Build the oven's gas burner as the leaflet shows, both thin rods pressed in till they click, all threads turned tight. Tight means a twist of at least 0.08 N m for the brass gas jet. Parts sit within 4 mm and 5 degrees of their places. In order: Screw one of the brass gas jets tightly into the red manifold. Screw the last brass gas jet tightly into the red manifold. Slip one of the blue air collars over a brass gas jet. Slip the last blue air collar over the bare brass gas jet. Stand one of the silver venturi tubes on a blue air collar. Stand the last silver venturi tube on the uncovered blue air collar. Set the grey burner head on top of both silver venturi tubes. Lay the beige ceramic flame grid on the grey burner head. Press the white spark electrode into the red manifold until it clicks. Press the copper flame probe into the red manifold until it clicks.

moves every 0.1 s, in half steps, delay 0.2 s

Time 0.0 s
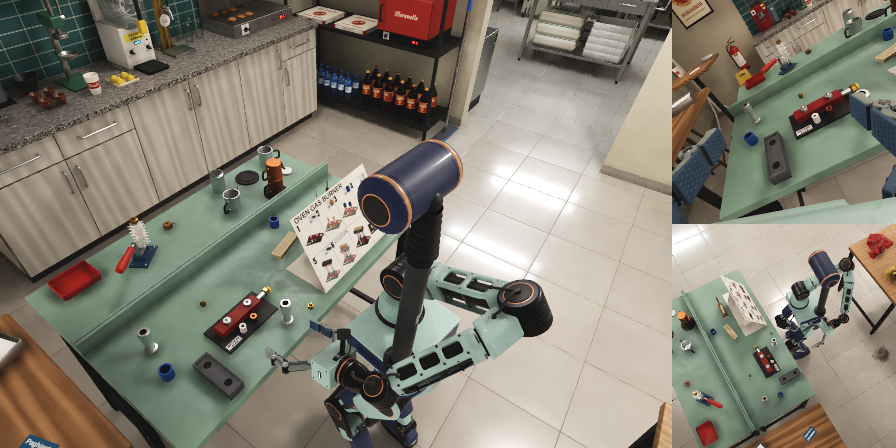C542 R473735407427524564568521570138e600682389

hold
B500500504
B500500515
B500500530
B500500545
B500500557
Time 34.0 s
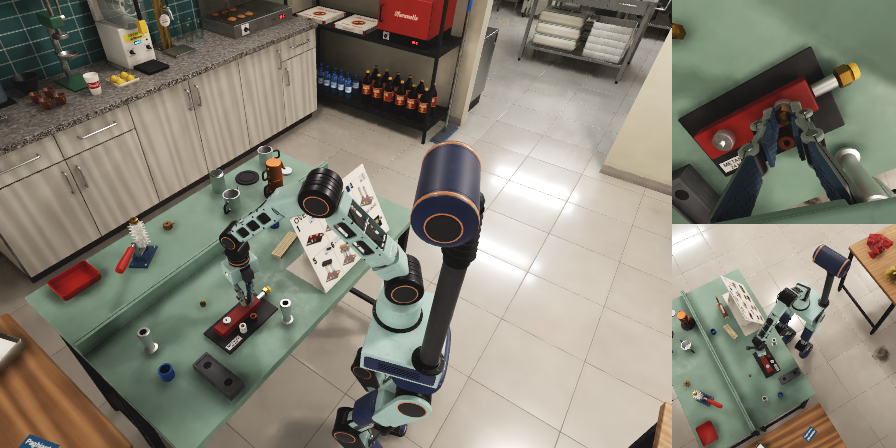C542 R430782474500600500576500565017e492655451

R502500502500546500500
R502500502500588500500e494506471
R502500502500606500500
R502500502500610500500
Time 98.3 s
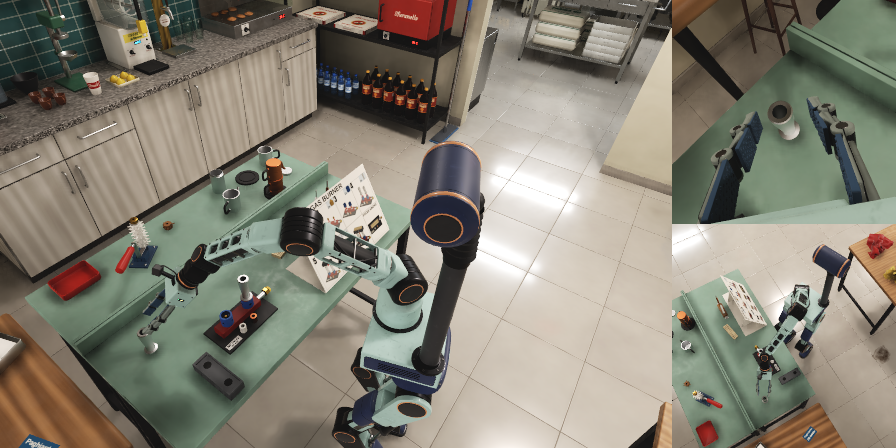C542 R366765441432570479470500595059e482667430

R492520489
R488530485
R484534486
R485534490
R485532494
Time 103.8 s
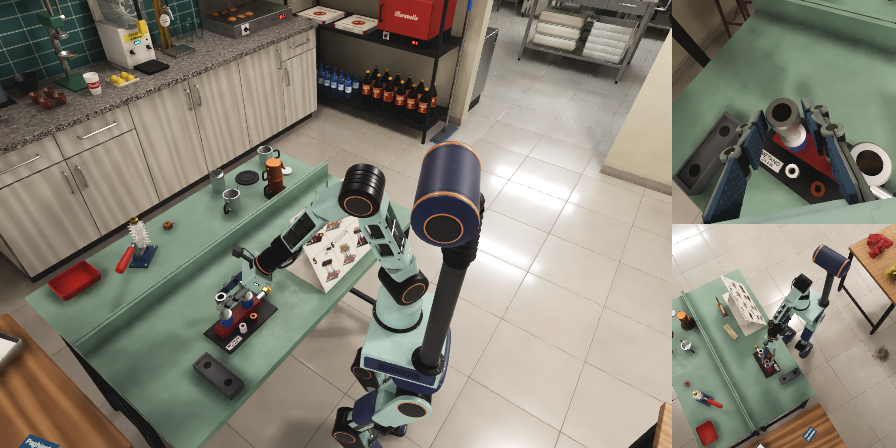C542 R418761456429570490486500599051e515643437

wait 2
R502496500
R506488501
R510476503
R514466502498500500504
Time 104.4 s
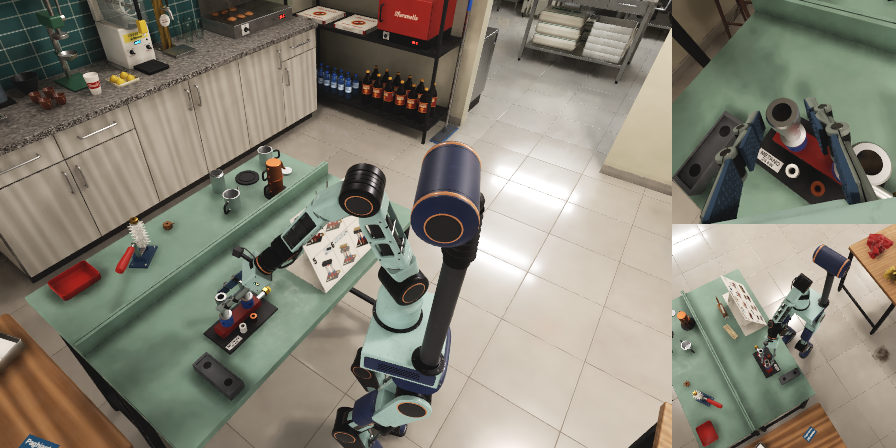C542 R418760456429570490486500599052e516642437

R510460501496500501500
R499456492494500501509
R471458468488500502500
R451468440486502500509
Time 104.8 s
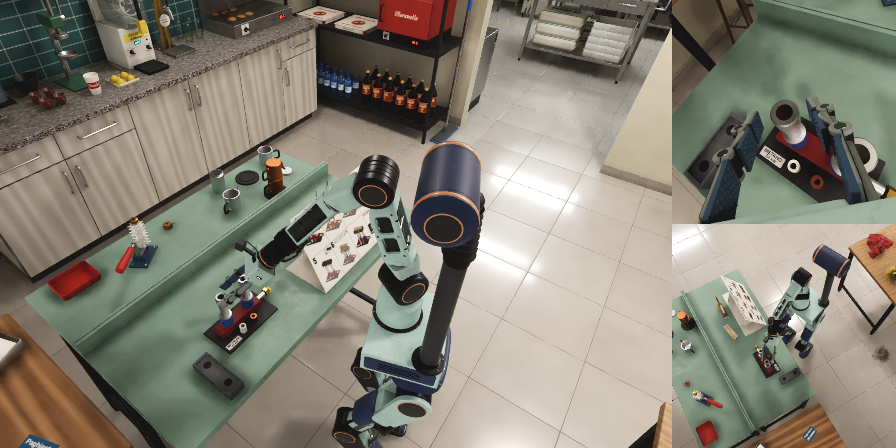C542 R420753456429569489486501599056e524639441

R454494417495512495500
R475520408506524487508
R502538411512536482500
R519548421514544482500e481516432
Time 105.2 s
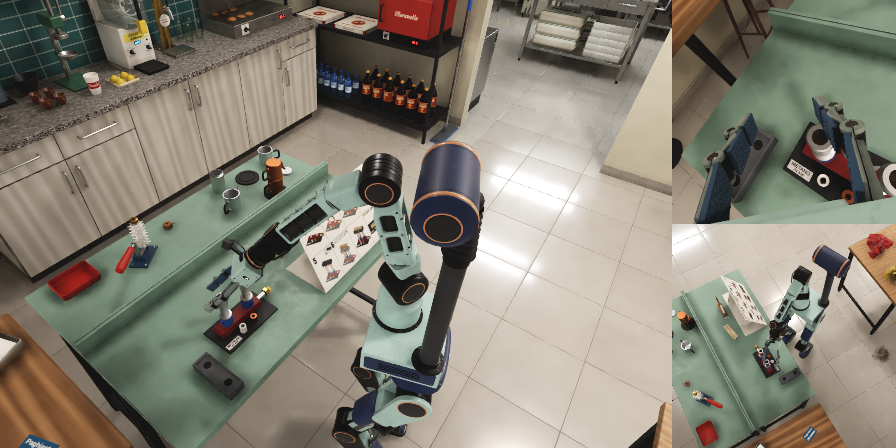C542 R413747448429569486488508599071e525639440

R534560423512550484500e475526406
R540568422509552491500e473538391
R536570426509552505500e479552376
R531568431508548517500e490564366
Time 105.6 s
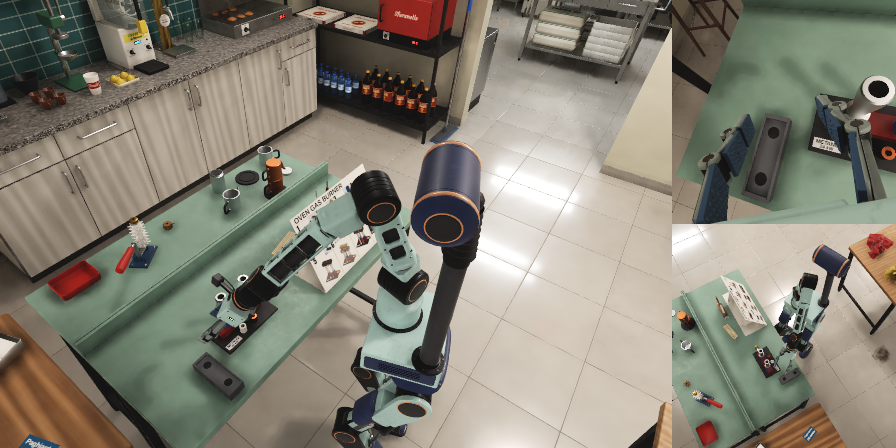C542 R416758427439578515522498597077e521643426

R520562441505536520500e496568379
R512560452500526518500e497564404
R504548473497516508500e491544447
R502536488496506499500
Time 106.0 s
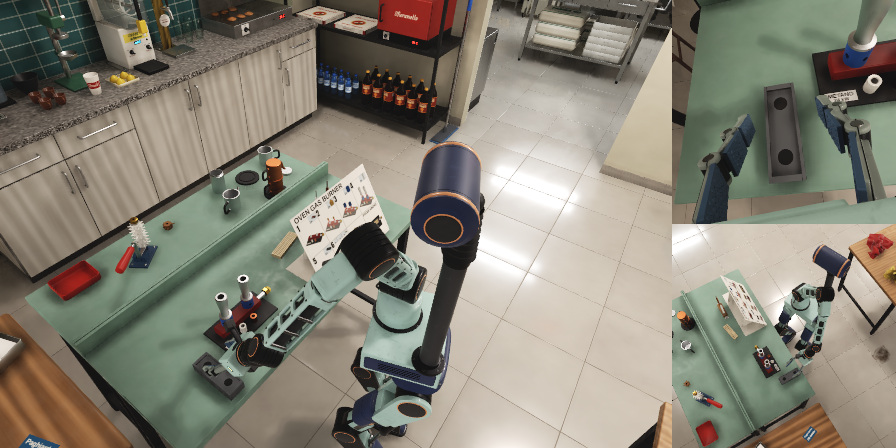C542 R422771413443573538552496585077e518656399

R498522502495502497500
R497512505
R498506500
hold
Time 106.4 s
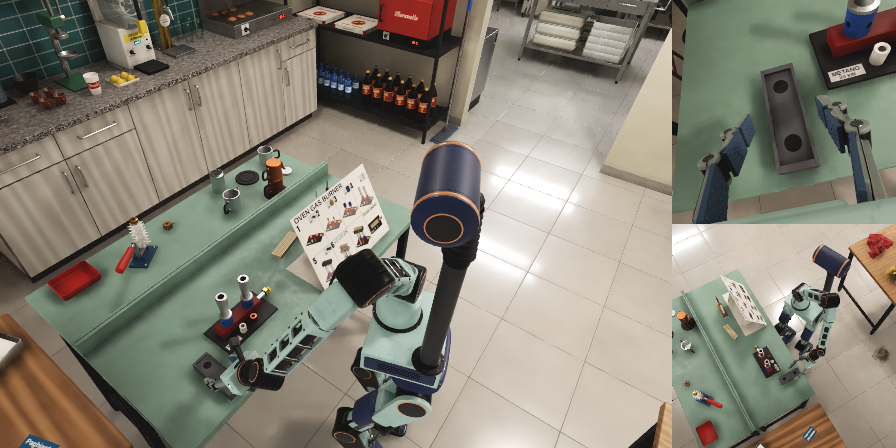C542 R423781409444571543561500579077e515662391

hold
hold
R496508503
R491520507500498500500
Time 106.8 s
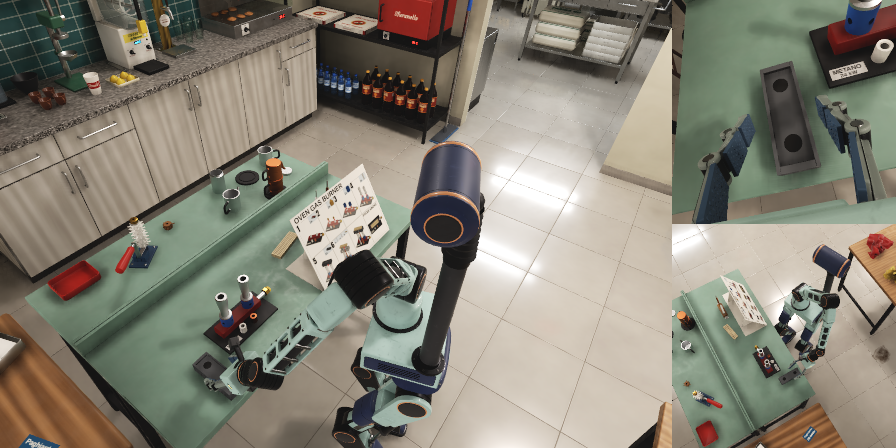C542 R422781409444571543561500580077e515663391

R485530510
R484536512
R485536512
R487534510
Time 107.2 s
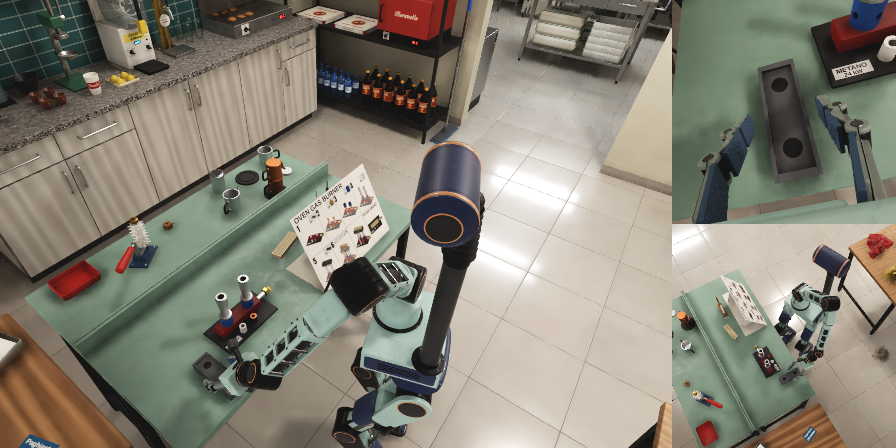C542 R420786411444571542560500580077e513666389

R491526505
R493518505
hold
R500502500
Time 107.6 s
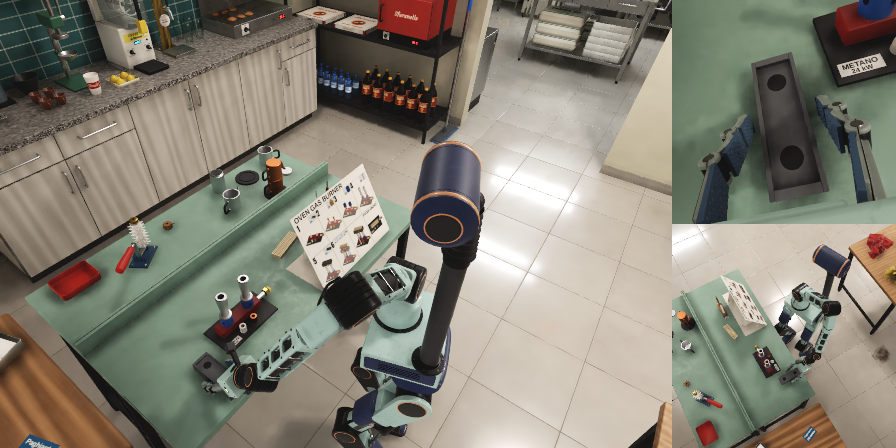C542 R418793413444571542560500580077e509672385

hold
R500500500500500500460
R500500500500500500460
R500500500500500500460
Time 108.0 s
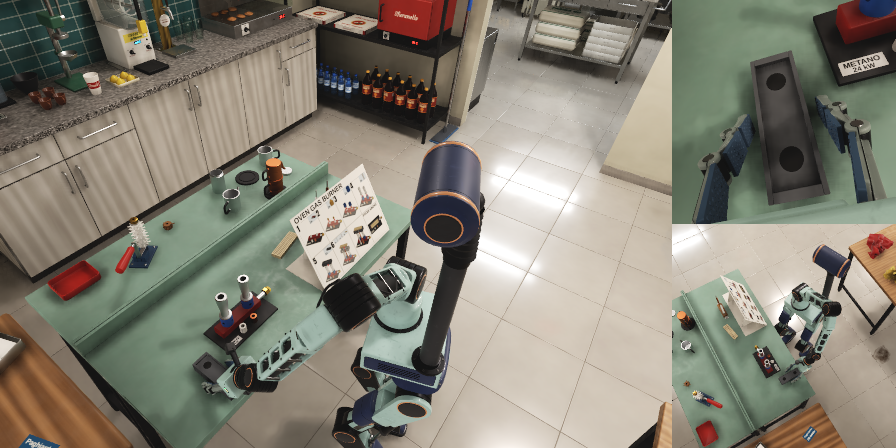C542 R417793413444571542560500580077e509673385

R500500500500500500460
R500500500500500500460
R500500500500500500490
R500500500500500500490
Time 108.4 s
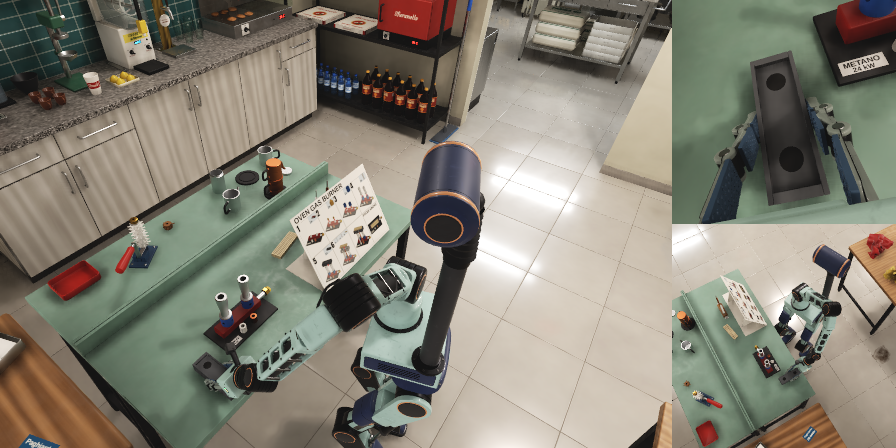C542 R417793413444571542560500580054e509673385

R500500500500500500490
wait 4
R500494500
R500486502500498498500
R501468508496492499500
R505450520492486497500
R513448539486472488500
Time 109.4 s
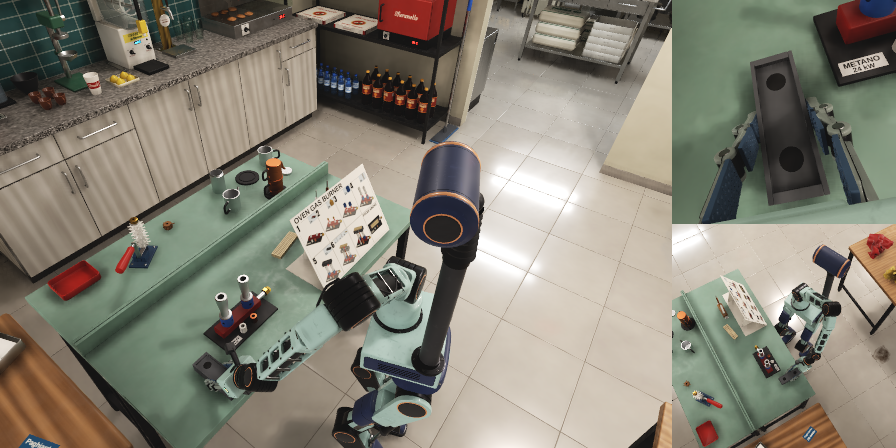C542 R418793413444572542559500580054e509672386

R521446554481456478500
R527446565483444478500
R531444566488438484500
R537442562493436493500
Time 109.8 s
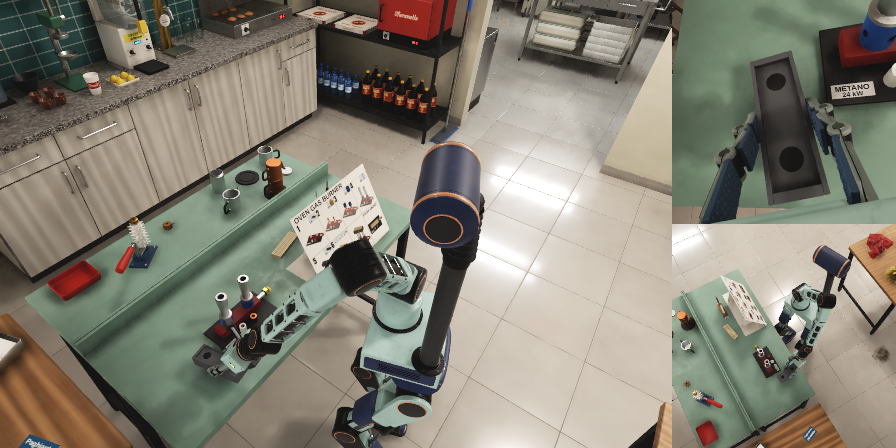C542 R420783420445581521541504591054e513657400

R533436564495436505500
R531430562494434513500e512466587
R530422560493432519500e507476580
R530416556491434521500e502484574
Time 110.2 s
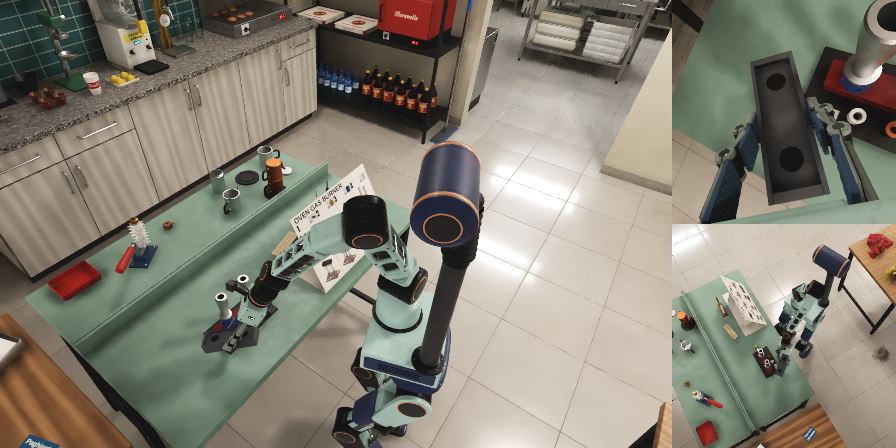C542 R427771433448585487494512599054e517646419

R530412556493436521500e494492563
R527418553499440520500e490498548
R523428551505446522500
R516458542507460519500
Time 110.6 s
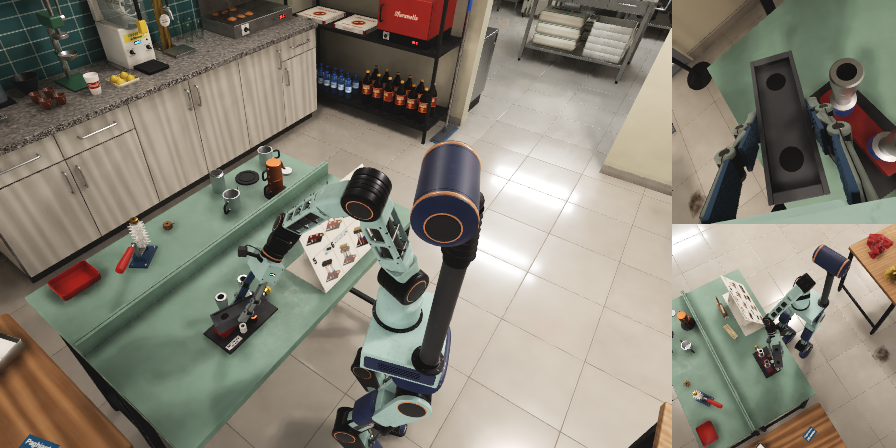C542 R434754445452575455445514582054e517642434

R510488531506474515500
R504506514505486509500
R501508506
R500504500
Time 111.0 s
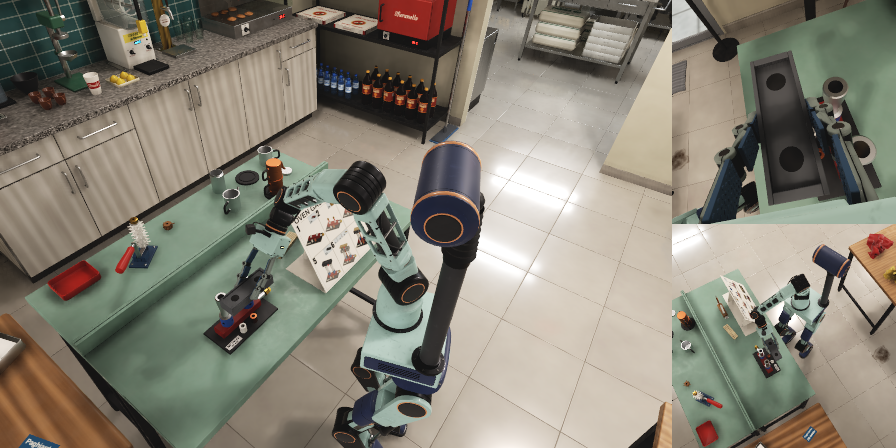C542 R439745455458571443421502561054e513643440

hold
R500496500498500500500
hold
hold
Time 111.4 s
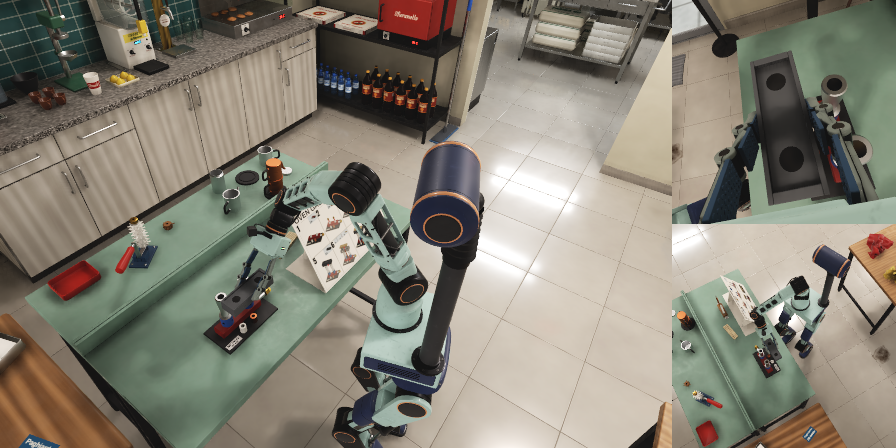C542 R439747455458571444420500560054e512644440

R491496509
R482498517
R467502525
R460504530
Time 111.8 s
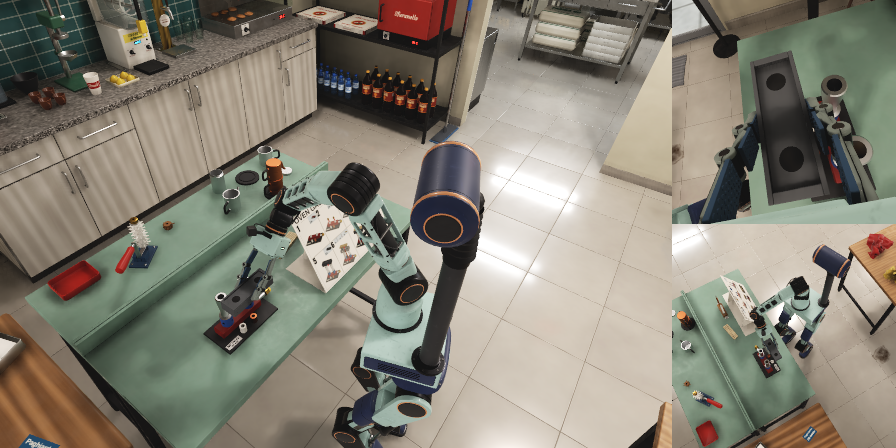C542 R438747456458571443420501559054e510645440

R456502534
R458502534
R465504527
R474506520e468522504
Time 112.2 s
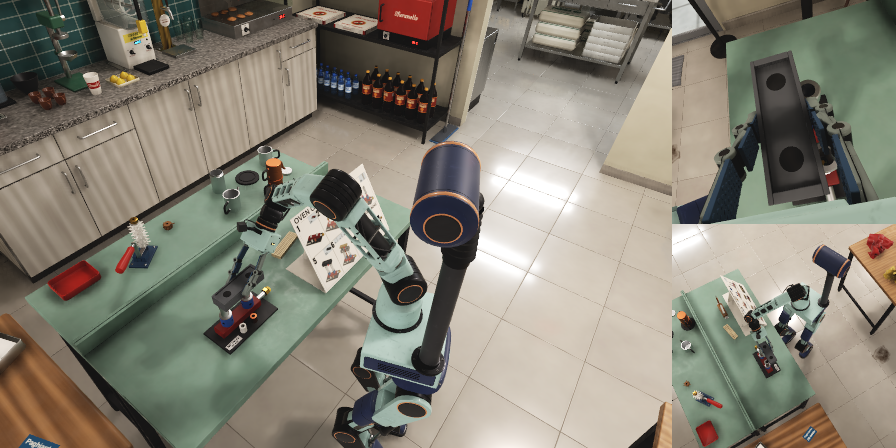C542 R430749462459571443419501559054e500650442

R487508512
R497510505
R502510500
R502510502
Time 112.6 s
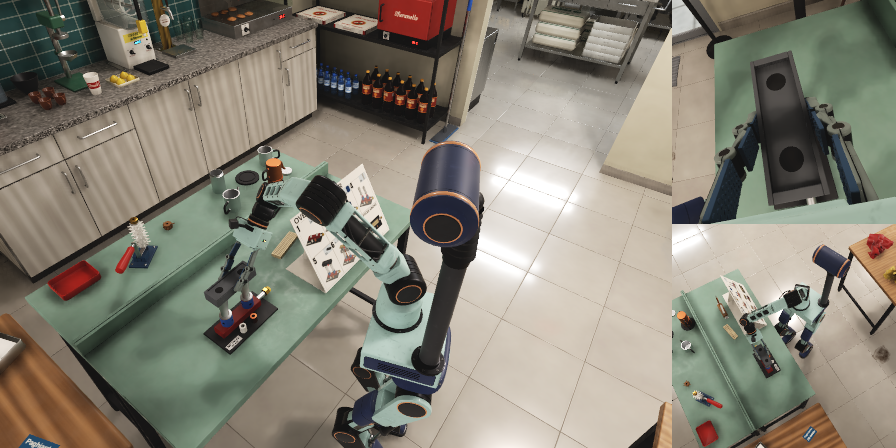C542 R424751466459571443419501559054e493655443

R502508502
R502504502
hold
hold
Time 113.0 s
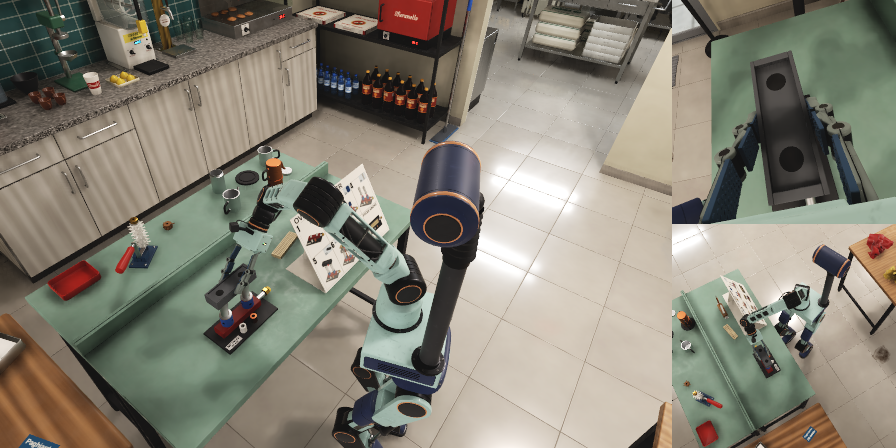C542 R424754466458571443420501560054e491656443

hold
R500502500500500500516
hold
hold
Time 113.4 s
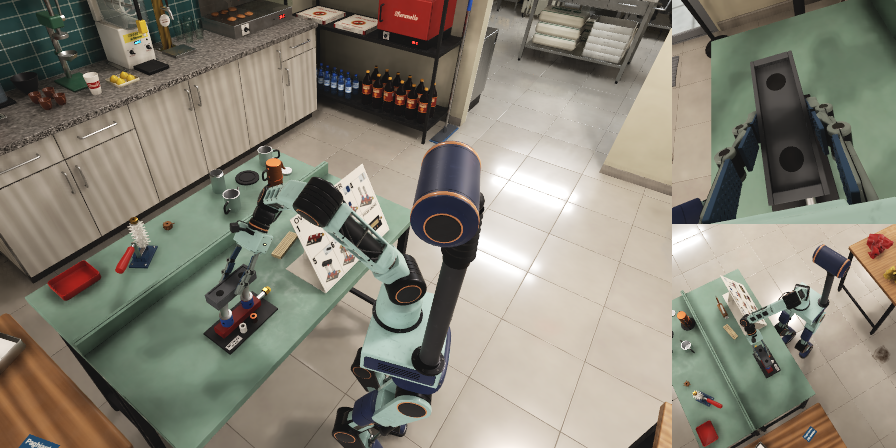C542 R424754466458571443420501560054e491656444

hold
hold
hold
R500492500
R500482500
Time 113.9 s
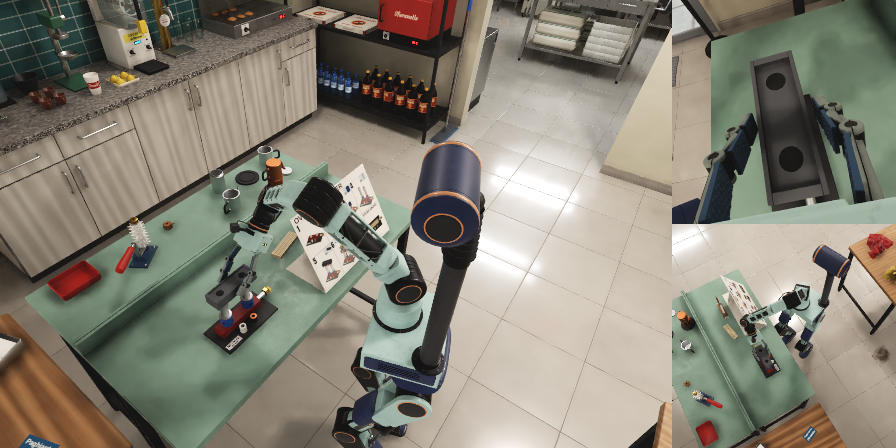C542 R424754466458571443420501560070e491656444

R502464500
R503448504
R509438525502498500500
R517444550504498497500e512492515
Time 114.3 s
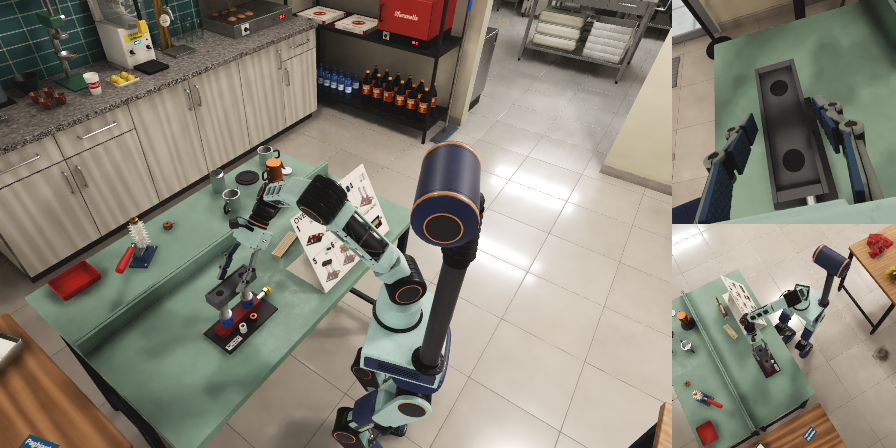C542 R424749466458571443420501560070e493654443

R525456577504496497500e496504529
R531470595504496497497e482512545
R536484604503494495497e475520554
R537494606505494495500e472526558
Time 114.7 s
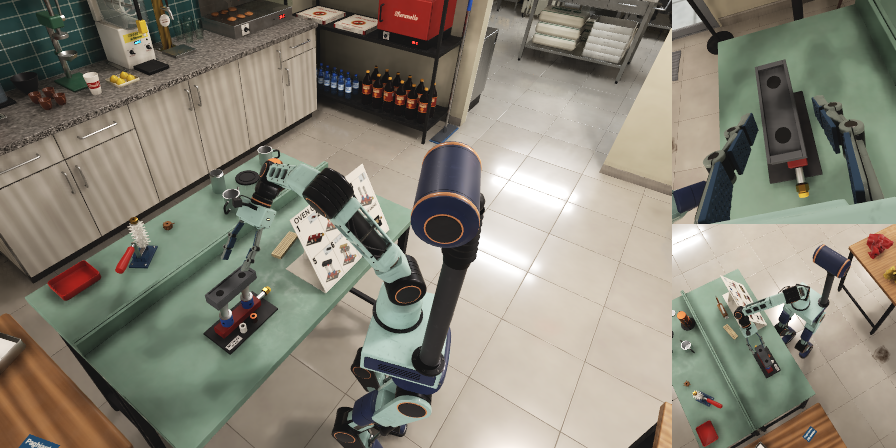C542 R428738479460573444418500558070e497652447

R537502606506494497500e472532562
R537506606508494497500
R537512606507494495500
R536520604507494495500
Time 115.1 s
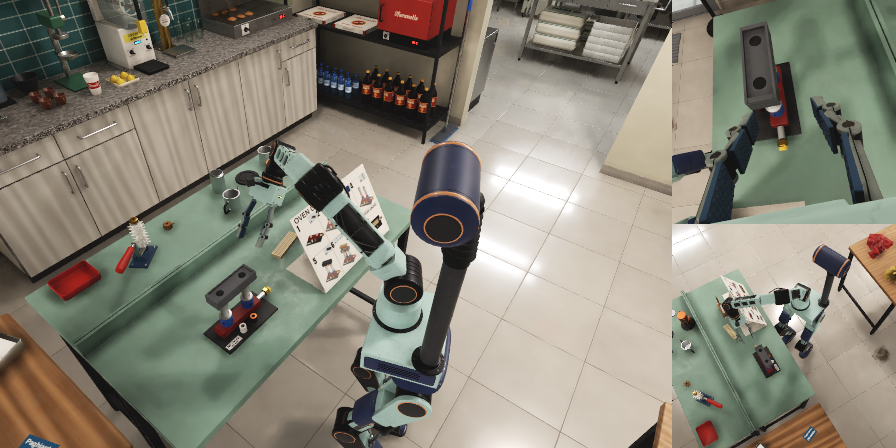C542 R436736502465576445416500554067e491657459

R534528604508494497500e482548575
R534532600508494497500e494544577
R534540598508494497500e507540582
R533548596508494497500
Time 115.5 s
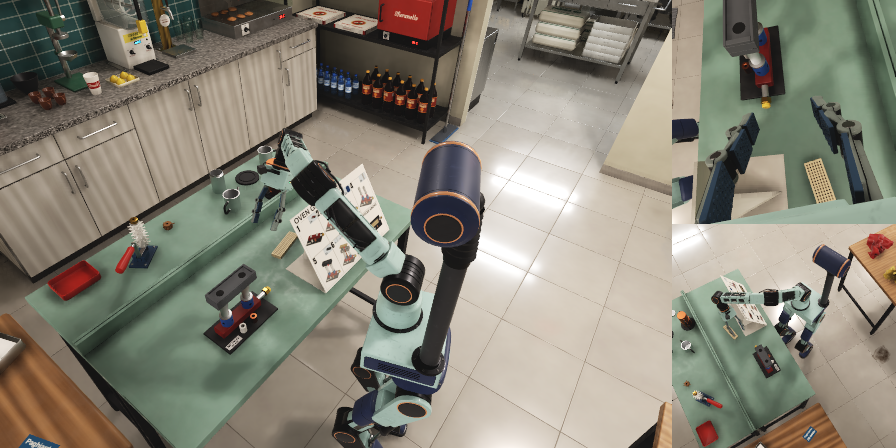C542 R444741525470580448413500550067e487666476

R531560591508496497500
R527570581508496497500
R524580571508496497500
R518588558508496497500
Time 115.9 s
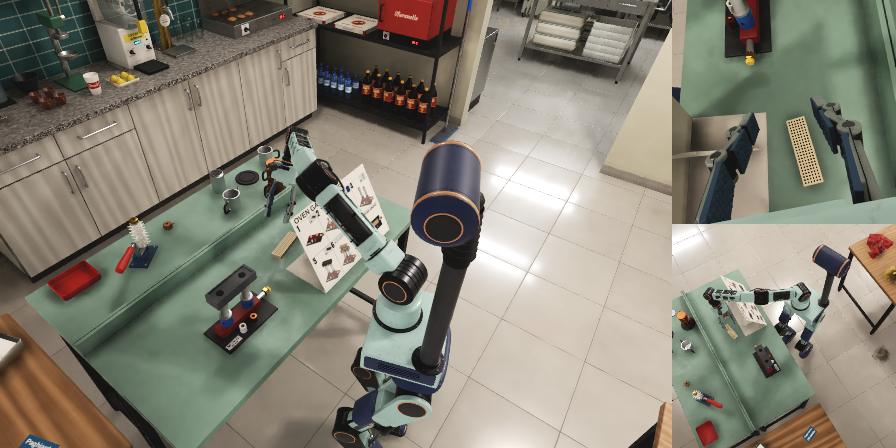C542 R451753545475583450411501546067e488677494

R512592541508496499500
R507590525506496499500e491550519
R504574512504498499500e487540508
R501558504504500499500
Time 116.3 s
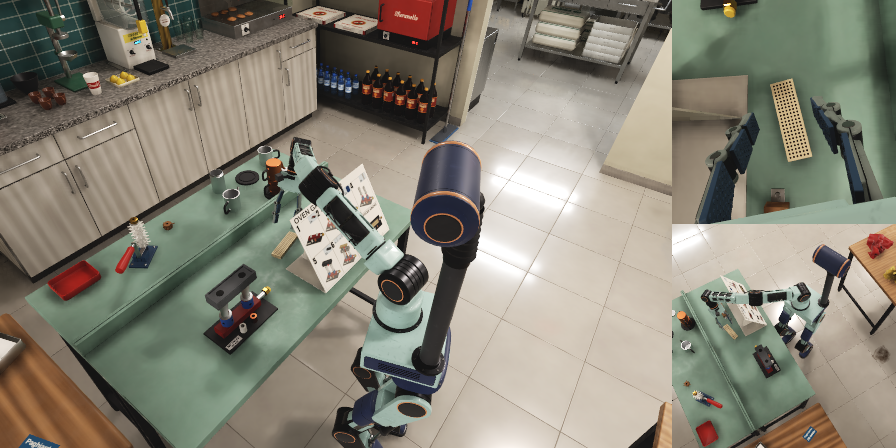C542 R455772556478586453410500543067e489691505

R498536498
R497520494
hold
hold
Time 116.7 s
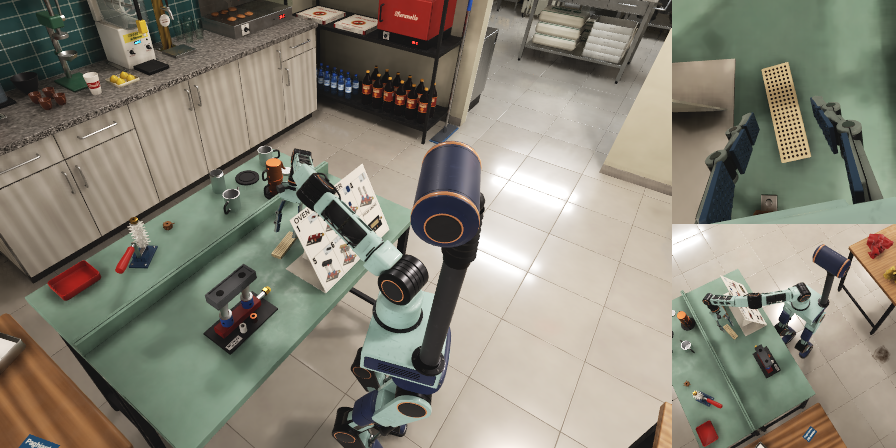C542 R455782557479586455409500542067e487697506

hold
hold
R499512496
R499524492
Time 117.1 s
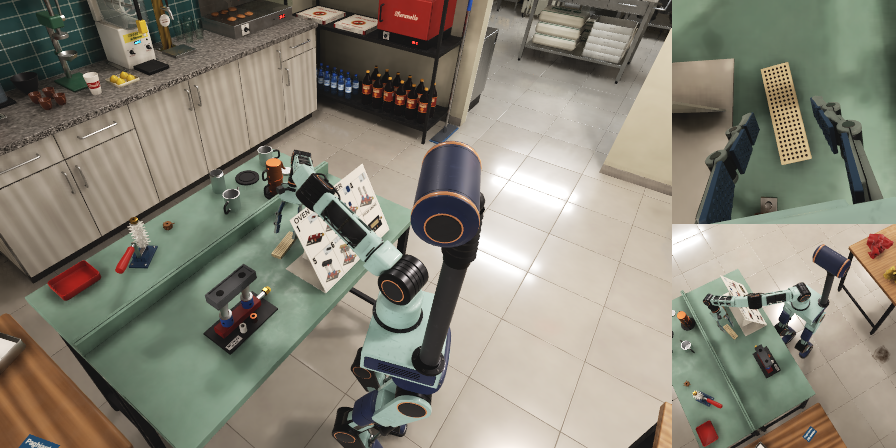C542 R455783557479587455409500542067e486697506

R496532488
R494534489500500498500
R494530489
R495522493500500500500
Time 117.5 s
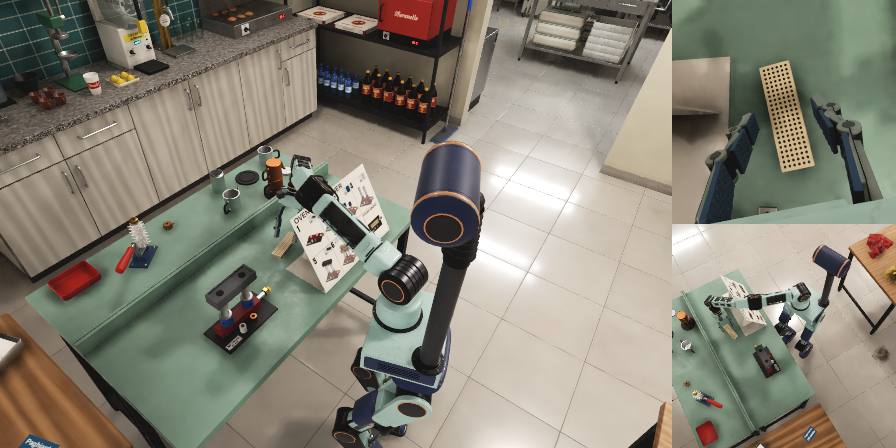C542 R455788555479587455409500542067e485698505

R499510496
hold
R500500500
R500500500500500500460
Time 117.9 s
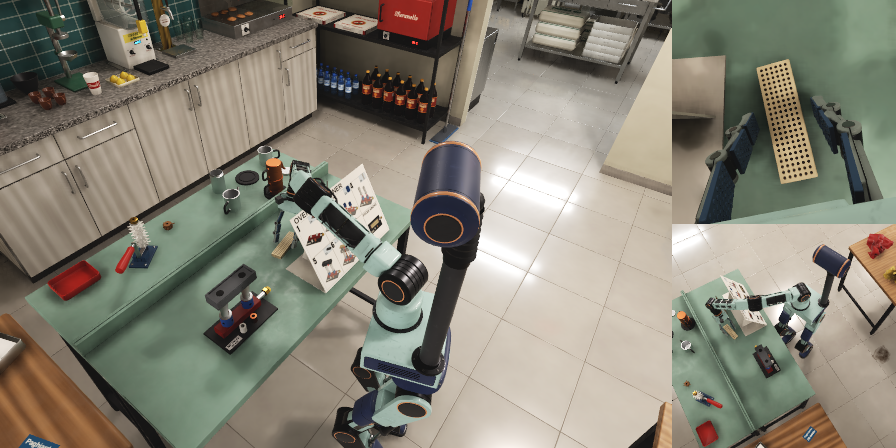C542 R454792554479587455409500542067e484700505

R500500500500500500460
R500500500500500500460
R500500500500500500460
R500500500500500500460
R500500500500500500490
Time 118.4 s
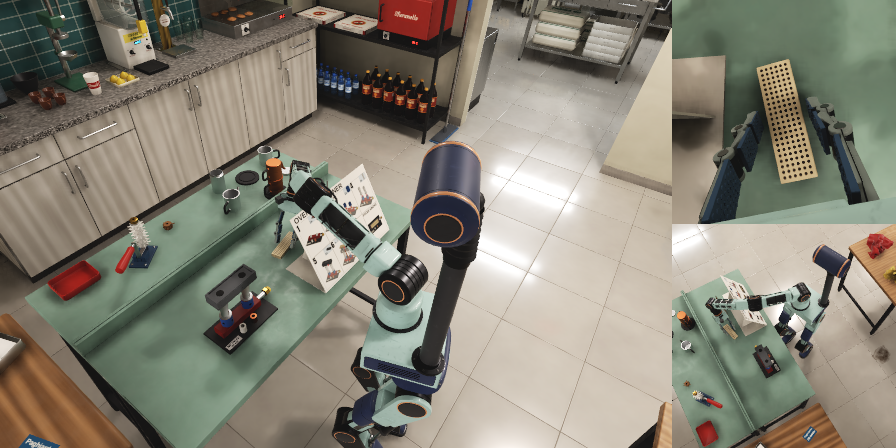C542 R454792554479587455409500542049e484700505

R500500500500500500490
R500500500500500500490
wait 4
R500492500
R498486500
R490478503
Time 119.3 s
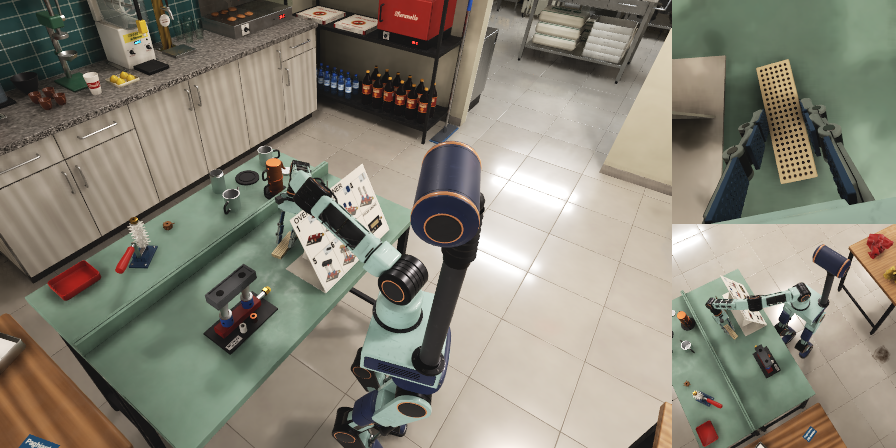C542 R454792554479587455409500542041e484700505

R478472503
R455458494500502500500
R433446479500504500500
R426438458500504500500e478474459
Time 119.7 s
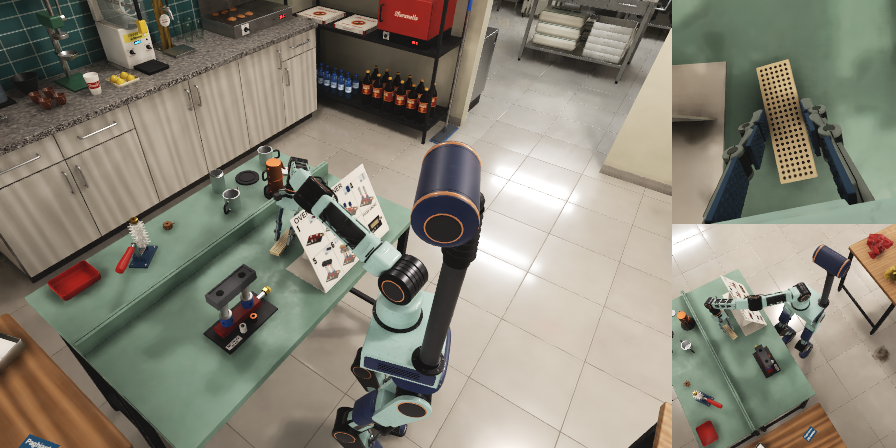C542 R452788554479587455409500542041e484699505

R429438441500506502500
R436438432500506502500
R442438427500506500500
R447442422498506500500
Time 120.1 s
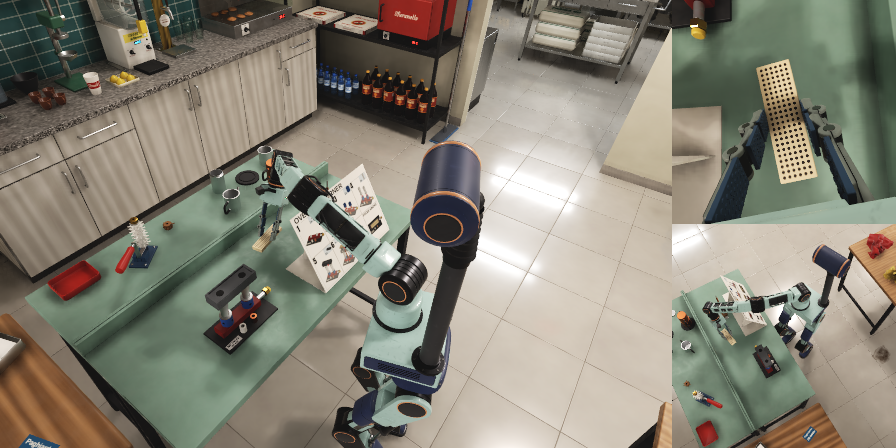C542 R437776546478587456411500545041e481693496

R448442418498506500500e491454431
R452442418500506500500e492456428
R454444413500506500500e498456428
R458446411498506500500
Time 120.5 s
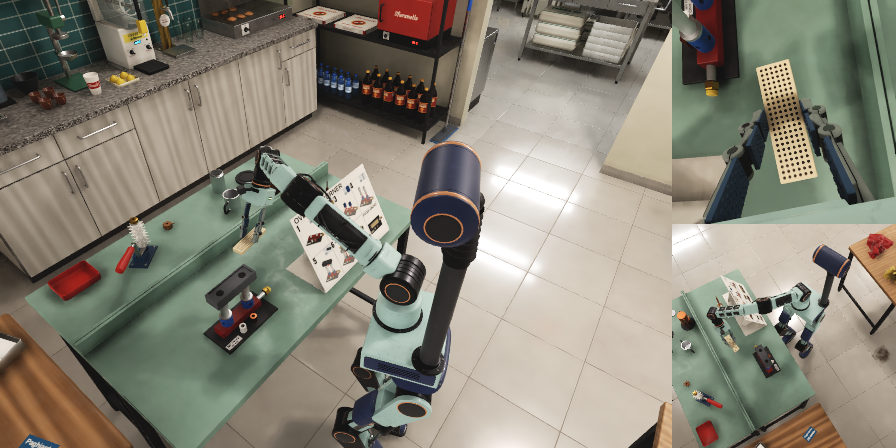C542 R426765532475587457413500549041e478682482

R461448408498506500500
R465448408500506500500
R469450405500506500500
R475454403e521464431
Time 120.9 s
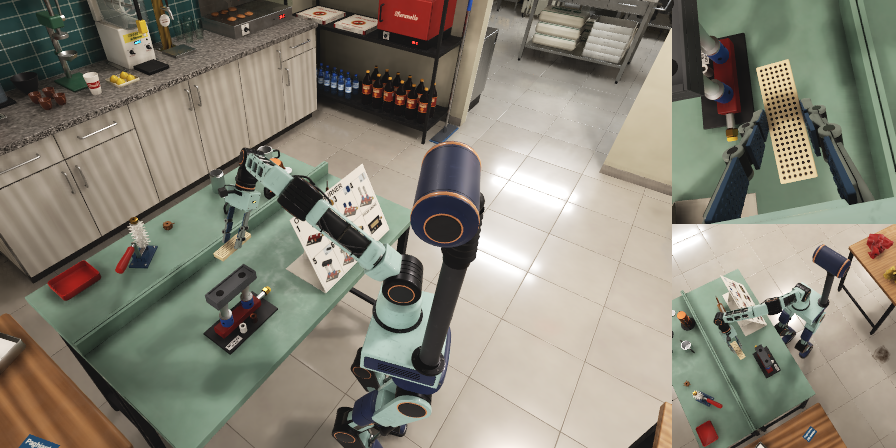C542 R415751510473587458416500554041e479672466

R480458400498504500500e526464428
R493468404498504500500
R508478414500504500500
R520494437
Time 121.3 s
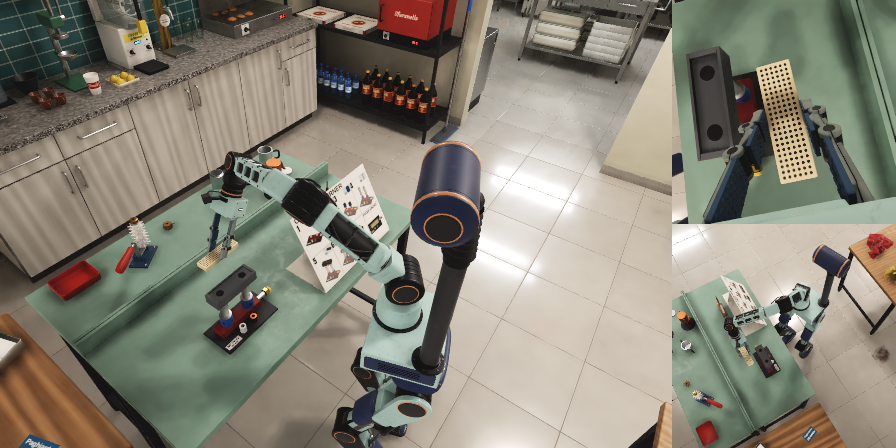C542 R409741489471587459418500557041e484663451

R525504458
R516510482
R505512495
hold
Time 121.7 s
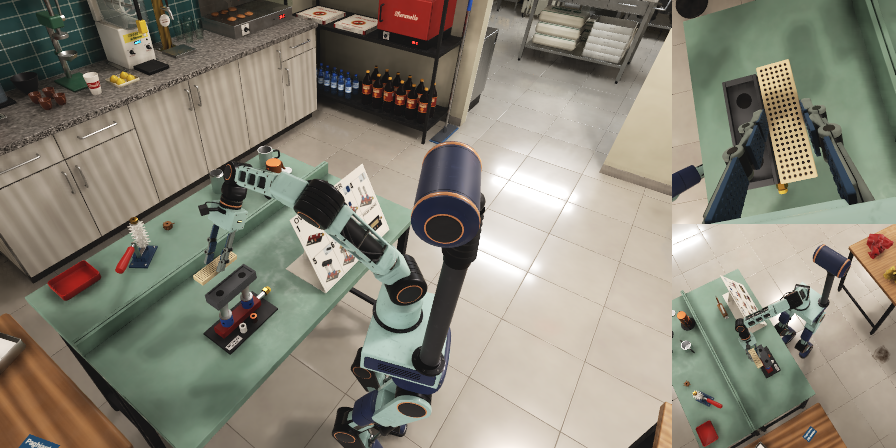C542 R412739474470587460419499559041e492655441

hold
R500498500500502500500
R500500500
hold
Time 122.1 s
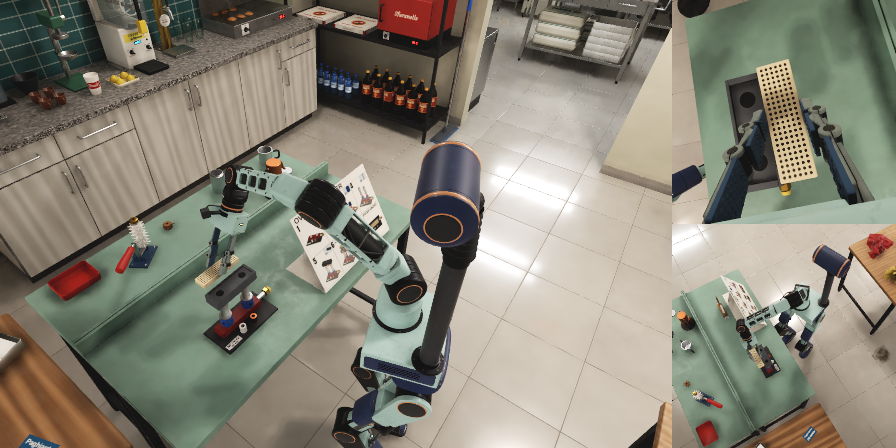C542 R413741473471587460419500559041e492655441

R502500500
R511502494
R520504485
R533506477e528482482
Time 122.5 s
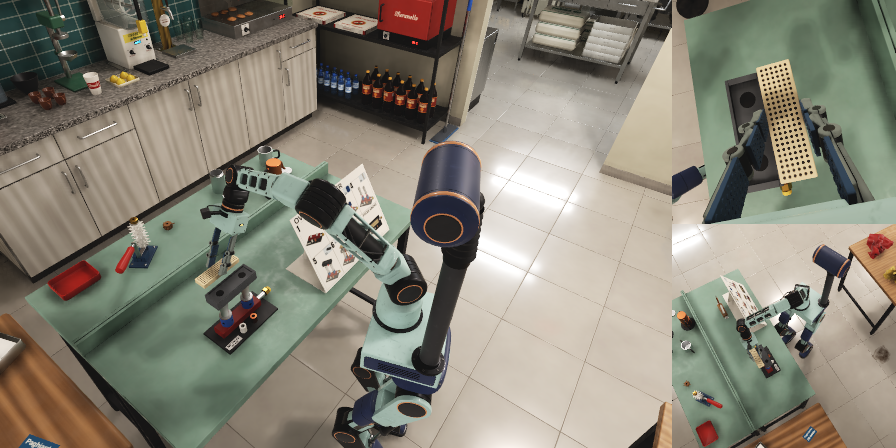C542 R413741473470587460420500559041e493655441

R543508472e535478479
R539510475
R528512480
R515514490
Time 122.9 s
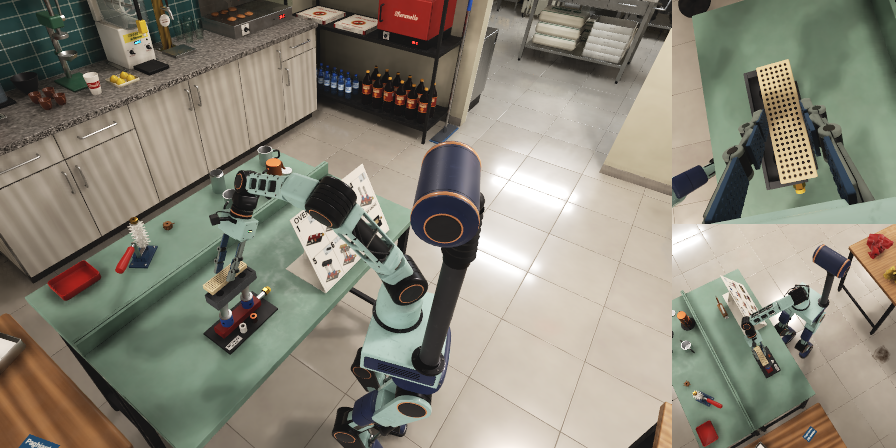C542 R421743468470587460420499559041e498651437

R505516495
R500512500
R498510502
hold
